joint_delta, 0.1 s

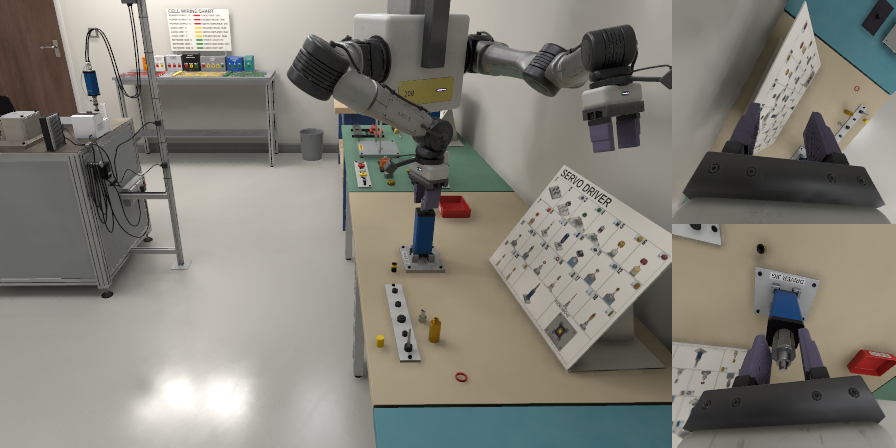R joints 101 46 -129 133 73 -62 -173, 353 -204 172, 0 0 -100, -99 15 0, 35. L joints 87 -13 -54 35 45 -90 32, 713 -75 388, 36 -3 -93, -13 -99 -2, 55. Torso joints 434. Base. Camera 1199 -976 633, -78 47 -42, 51 86 0

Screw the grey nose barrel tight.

R499500501500500499502478
